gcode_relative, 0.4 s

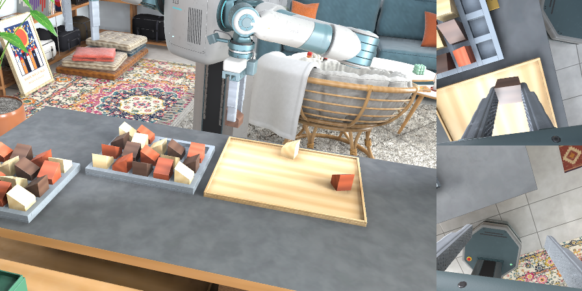R 514 -93 257, 0 0 -100, 0 -100 0, 128. L 420 463 131, 0 0 -100, -95 -31 0, 39. Base. Camera 1329 1114 620, -70 -54 -47, -64 77 7

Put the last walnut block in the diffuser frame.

T2 G91 G1 X27.6 Y-37.2 Z0.6 A0.2 B-0.2 C-16.1 S26.8
